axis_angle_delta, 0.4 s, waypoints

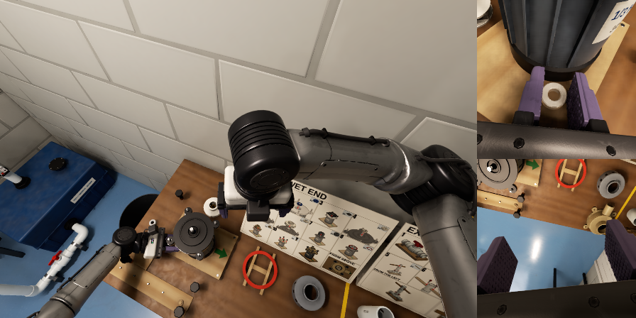R 378 -31 490, 0 0 -100, 0 -100 0, 94. L 410 218 42, 3 -91 -41, -100 -3 0, 27. Base. Camera 230 -1 876, 54 -1 -84, -2 -100 0

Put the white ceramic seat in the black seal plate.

right position: 0.0 0.0 0.0
left position: -0.4 5.2 13.6; rotation: 0.30 -0.06 -0.95 19.5; gripper: 1.9
base: 0.0 0.0 0.0
